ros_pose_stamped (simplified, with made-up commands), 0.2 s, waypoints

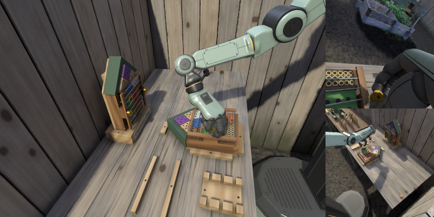R 621 211 131, -2 1 -100, -64 77 2, 18, tips 19 38 148, 31 76 150, 8 74 148, -14 51 67. Base. Camera 698 751 637, 15 -79 -59, -99 -11 -10
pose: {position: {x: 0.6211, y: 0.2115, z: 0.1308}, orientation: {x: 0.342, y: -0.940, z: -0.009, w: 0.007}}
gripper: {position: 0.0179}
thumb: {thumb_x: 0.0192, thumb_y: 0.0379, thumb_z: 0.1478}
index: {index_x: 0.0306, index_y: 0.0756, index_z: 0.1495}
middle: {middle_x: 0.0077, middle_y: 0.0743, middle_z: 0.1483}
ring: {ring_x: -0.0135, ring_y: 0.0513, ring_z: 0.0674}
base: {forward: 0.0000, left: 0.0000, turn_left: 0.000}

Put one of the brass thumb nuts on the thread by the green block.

pose: {position: {x: 0.6210, y: 0.2073, z: 0.1287}, orientation: {x: 0.342, y: -0.940, z: -0.009, w: 0.007}}
gripper: {position: 0.0033}
thumb: {thumb_x: 0.0202, thumb_y: 0.0498, thumb_z: 0.1443}
index: {index_x: 0.0294, index_y: 0.0686, index_z: 0.1476}
middle: {middle_x: 0.0084, middle_y: 0.0697, middle_z: 0.1466}
ring: {ring_x: -0.0135, ring_y: 0.0505, ring_z: 0.0679}
base: {forward: 0.0001, left: 0.0000, turn_left: -0.001}
